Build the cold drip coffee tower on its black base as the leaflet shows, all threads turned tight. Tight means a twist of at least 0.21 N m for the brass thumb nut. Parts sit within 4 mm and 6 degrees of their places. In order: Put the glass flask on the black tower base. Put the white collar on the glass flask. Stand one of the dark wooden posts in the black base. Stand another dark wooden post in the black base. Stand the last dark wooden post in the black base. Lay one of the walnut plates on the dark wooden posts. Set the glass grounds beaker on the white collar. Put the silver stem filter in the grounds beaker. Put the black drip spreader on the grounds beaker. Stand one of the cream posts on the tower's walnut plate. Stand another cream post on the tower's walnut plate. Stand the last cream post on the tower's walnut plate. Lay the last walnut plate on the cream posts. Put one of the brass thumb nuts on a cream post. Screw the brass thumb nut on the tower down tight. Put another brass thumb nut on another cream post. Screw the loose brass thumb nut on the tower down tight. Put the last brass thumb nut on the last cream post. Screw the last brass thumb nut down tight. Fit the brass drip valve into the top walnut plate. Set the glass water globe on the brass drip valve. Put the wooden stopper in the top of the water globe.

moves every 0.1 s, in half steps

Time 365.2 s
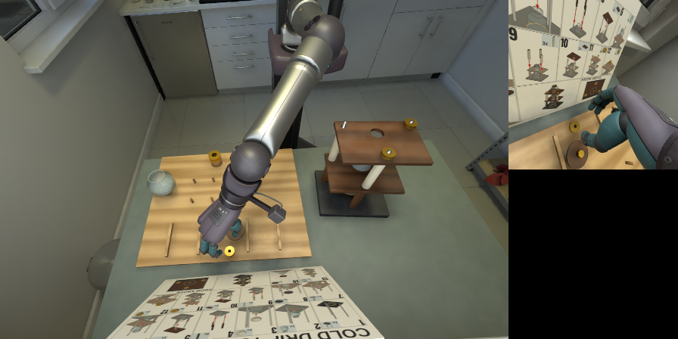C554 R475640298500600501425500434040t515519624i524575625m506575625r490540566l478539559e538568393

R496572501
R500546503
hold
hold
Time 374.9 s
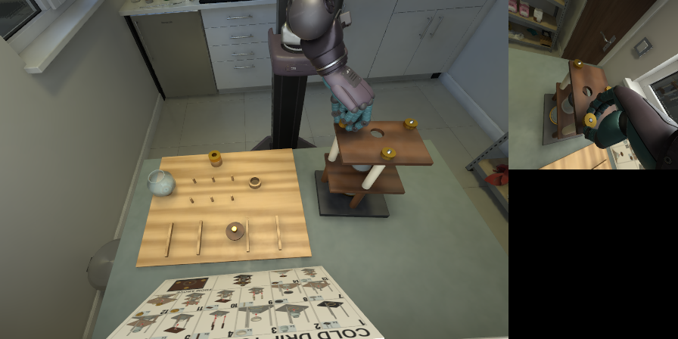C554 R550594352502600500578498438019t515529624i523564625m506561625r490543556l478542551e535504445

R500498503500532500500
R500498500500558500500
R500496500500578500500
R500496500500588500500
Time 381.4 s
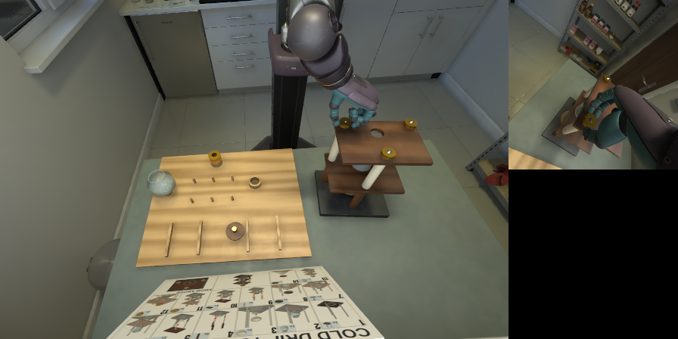C554 R550594352500600500600500500025t515526624i524567625m506566625r490540566l478539559e531512431

R499498504500584500500t500499500i500496500m500495500
R500498503500606500500t501500500i499500500m500499500
R500498503500622500500t502508498i499498499m500497498r500500499l501500499
R499498501499628501500t502515496i499495498m500494497r500500497l501500497
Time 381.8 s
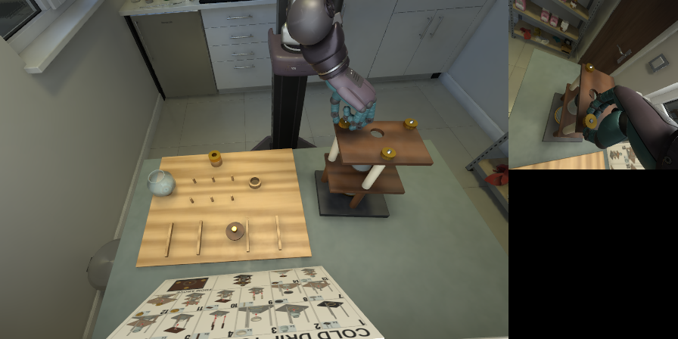C554 R550594353500600501586500449022t515527624i523564625m506564626r490540566l479539559e535505442

R499496501499624501500t502517495i499493498m500492496
R500494500497616500500i499493498r500500497l501500497
R500494500497606500500i499493498m499491497r500500497
R500494500497598500500l500500498
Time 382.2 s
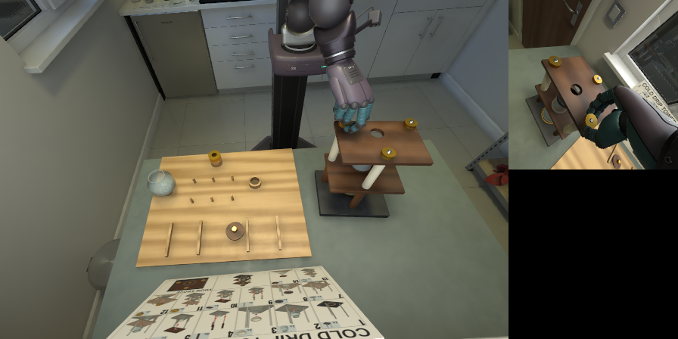C554 R550594353500600501537501407020t515529624i523564625m506564625r490540562l479540556e542501454

R500494500497592500500r500500497l500500498e570496529
R500494500499590499500
R500494500499592499500t501515496r500501497l500501498
R499496501500594500500
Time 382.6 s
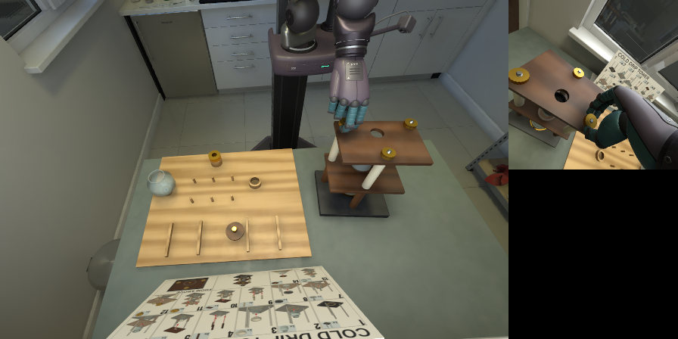C554 R550594353501600501489501401020t514529624i523563625m506564625r490540559l479540553e554500458

R499496501499604501500
R500498503500616503500r500501498l500501498
R500498503500626503500e654572469
R501498501500632503500
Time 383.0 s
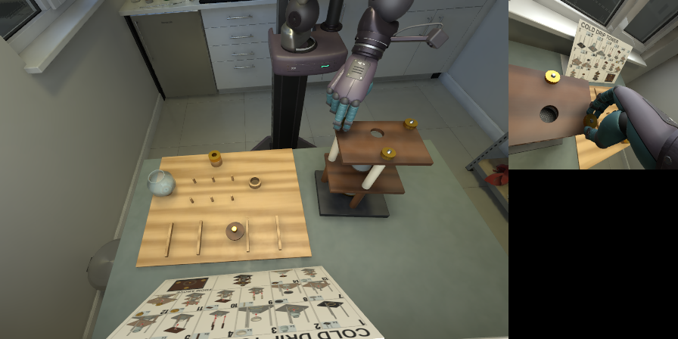C554 R550594353501600501435501424019t514529624i523563625m506564625r490542557l478541551e574506456

R501498501500632503500r500501499
R500500503500634503500
R500500503500634500500
R500500503500634500500
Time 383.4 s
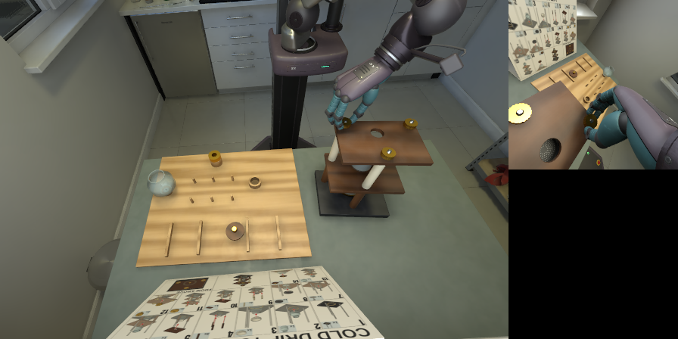C554 R550594352500600499401500486019t513529624i523563625m506564626r490542556l478541551e591522445

R500500503501628499500t504515496m500491496r499501500
R500500503503620497500
R499500501503602497500
R499500501503580497500
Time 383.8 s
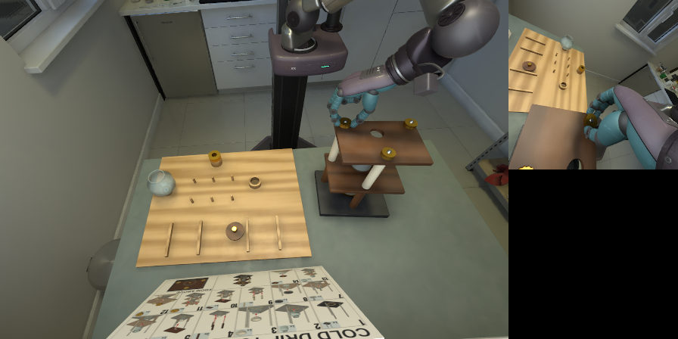C554 R550594352499600499413500550019t514530624i523564625m506564626r490543556l478541551e592534429

R499498501503554497500
hold
hold
hold
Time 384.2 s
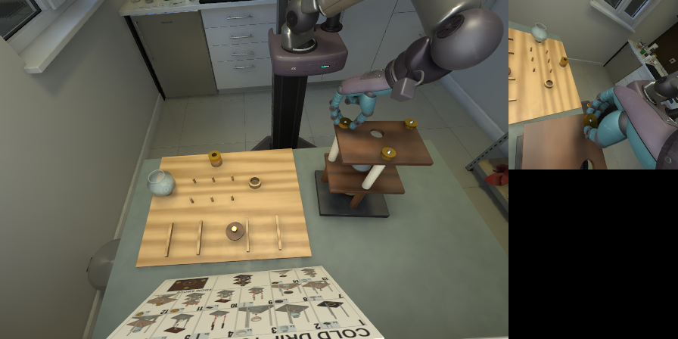C554 R550594352499600499427500568019t514530624i523564625m506565626r490543556l478541551e589538423

hold
R500498503501490499500t503513496
R500498503501474499500t501506498i500497499m500496498
R500496503501448499500t500499500i500501500m500501500
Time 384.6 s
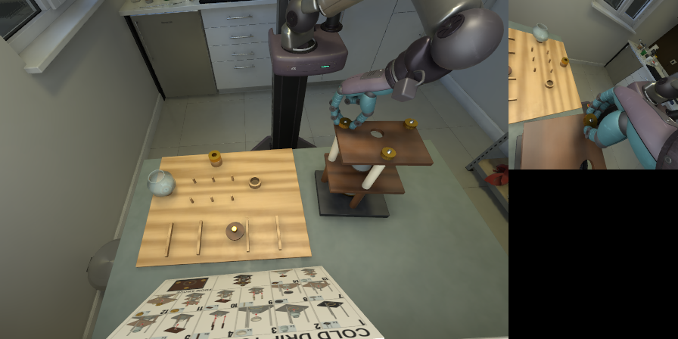C554 R550594352499600499424500565020t514529624i524564625m506565626r490543556l478541551e590537424

R500494503501422499500t500498500i500503500m500503500
R500494503501396499500t499496500i500504500m500504500
R499496504501376499500t499496500i500504500
R499498504501364499500i500502500m500503500
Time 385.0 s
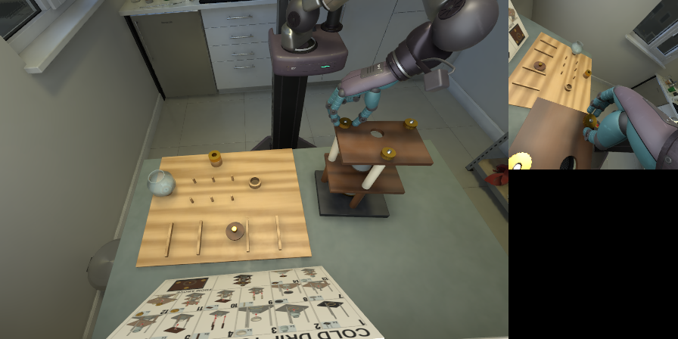C554 R551593352500600499403500522028t514525624i524568625m506569626r490543556l478541551e593528436

R500500506501358501500t500498500i500501500r500500503l500499501
R501500504501356501500t501499500i500501500r500499504l501498505
R501500504500356500500r501496505l500499504
R500498503500356500500r500498505l501499506
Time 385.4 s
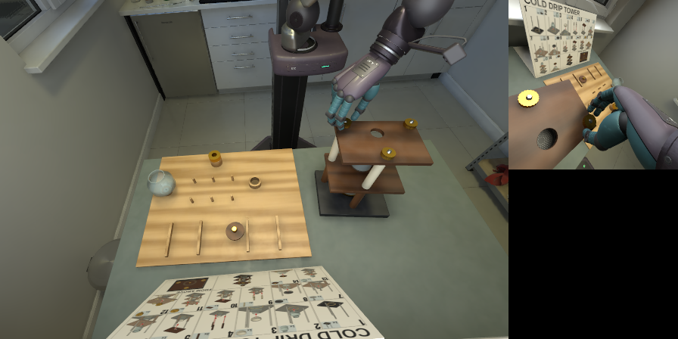C554 R551593352500600500415501448031t515524624i524570625m506571626r490541560l478540554e583512453

R497498503500360500500r500500504
R497496503497372500500r500501503l501500504
R497494503497388500500r500500502l500500502
R499494501497402500500
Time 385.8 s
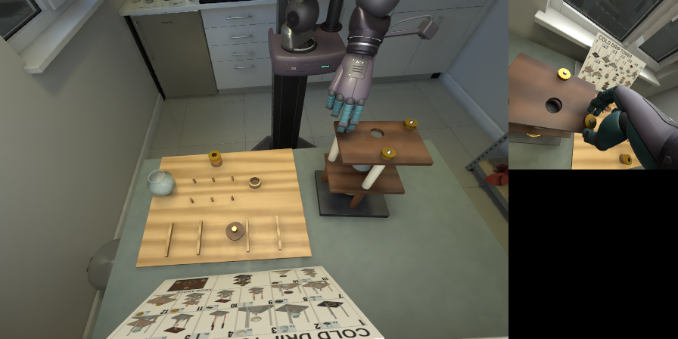C554 R551593352500600501470501405031t515524624i524570625m506571626r490541565l479539559e560502458

R499494501497408500500r500499501
R499496501497410500500
R496496501499410499500
R497496503499404499500
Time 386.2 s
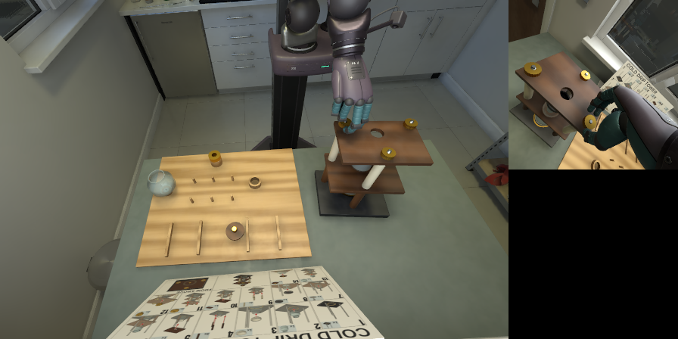C554 R551593353499600501519501402031t515524624i524570625m506571626r490540566l478539560e546500457

R497498503499396496500
R497498503499386496500e451520436
R499498501499374496500
R499498501499368496500
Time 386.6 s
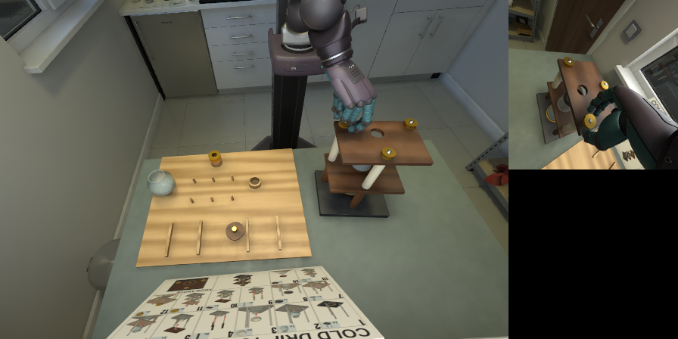C554 R550593353498600501564502423031t515524624i524570625m506571626r490540566l478539560e538502448

R499500501499372496500
R497502503500384497500
R496504504500408497500
R497506503501432499500
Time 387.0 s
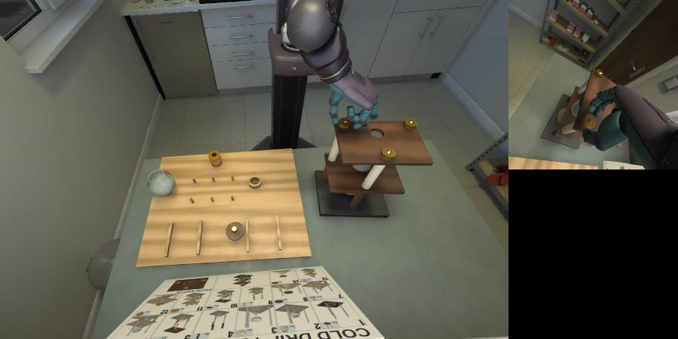C554 R550594352499600499599500486031t515524624i524570625m506571626r490540566l478539560e532509435

R497504503501460499500
hold
hold
hold
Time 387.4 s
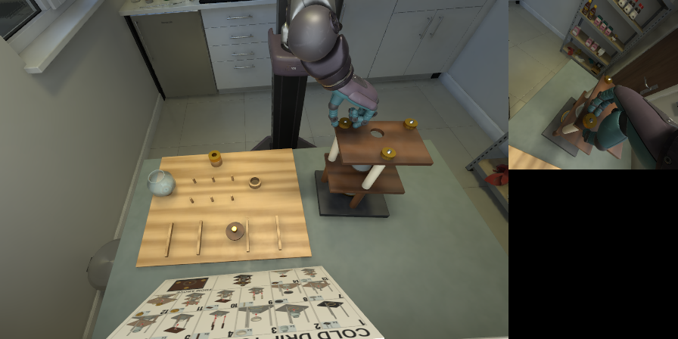C554 R550594353500600500600500504031t515524624i524570625m506571626r490540566l478539560e531512430

hold
R500498503500506500500t500503500i500496500m501494499
R500498503500514500500
R500498503500534500500t500503501i500496501m500494500
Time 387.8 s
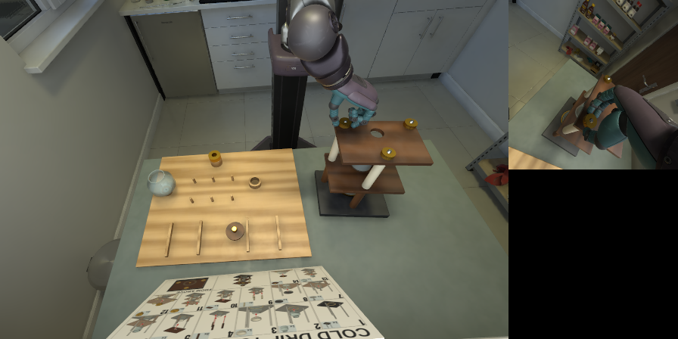C554 R550594353500600500600500500025t515526624i524567625m507566625r490540566l478539560e531512431

R499498501500556500500t500503500i500496500m500495500
R497498503500584500500t500504500i500495500m500495500
R497498503500606500500t500501500i500498500m500499500
R500498503500622500500t502507498i499497499m500497498r500500499l501500499
